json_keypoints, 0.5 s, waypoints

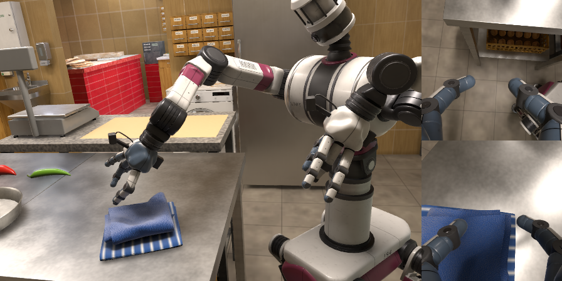R 819 -132 66, 60 -27 -75, -25 -96 14, 60, tips 0 -39 145, 23 102 129, 0 38 147, -23 103 129. L 526 242 150, 40 -41 -82, -71 -71 0, 39, tips 0 29 145, 23 -103 129, 0 -28 147, -23 -102 129. Camera 1024 667 446, -50 -80 -32, -83 55 -8
{"right": {"points": [747.0, -99.7, 156.3, 829.5, -94.1, 60.6, 809.5, -170.3, 72.1], "thumb": [0.0, -39.3, 145.0], "index": [23.0, 102.5, 129.0], "middle": [0.0, 38.1, 146.7], "ring": [-23.0, 102.6, 129.2]}, "left": {"points": [477.5, 291.0, 248.5, 505.0, 221.1, 150.3, 547.0, 263.1, 150.2], "thumb": [0.0, 29.3, 144.6], "index": [23.0, -102.9, 128.8], "middle": [0.0, -27.7, 146.6], "ring": [-23.0, -102.4, 129.0]}}

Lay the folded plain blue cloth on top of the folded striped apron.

{"right": {"points": [749.9, -123.7, 143.3, 828.7, -113.7, 47.6, 809.3, -176.3, 47.5], "thumb": [0.0, -32.7, 145.0], "index": [23.0, 101.8, 129.6], "middle": [0.0, 31.2, 146.8], "ring": [-23.0, 102.7, 129.3]}, "left": {"points": [477.4, 291.2, 248.5, 505.1, 221.4, 150.3, 546.8, 263.1, 150.1], "thumb": [0.0, 29.5, 144.5], "index": [23.0, -102.1, 128.7], "middle": [0.0, -27.8, 146.5], "ring": [-23.0, -102.5, 128.9]}}
